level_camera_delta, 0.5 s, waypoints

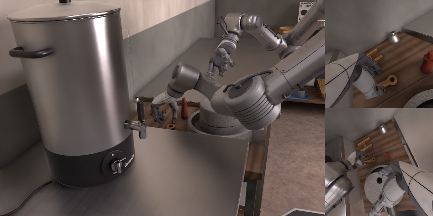R 204 353 1052, -6 44 -90, -53 75 40, 104, tips 9 -10 133, 25 113 135, 7 113 136, -11 43 72. L -7 520 1004, 13 98 11, 92 -8 -38, 38, tips 14 -23 134, 26 -77 135, 7 -78 135, -11 -43 71. Base. Camera 1366, -2 42 91, 100 5 0

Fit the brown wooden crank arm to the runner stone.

R500500500500500500499t500500500i500500500m500500500r500500500 L501545500500500500501t500500500i500500500m500500500r500500501 B500500500
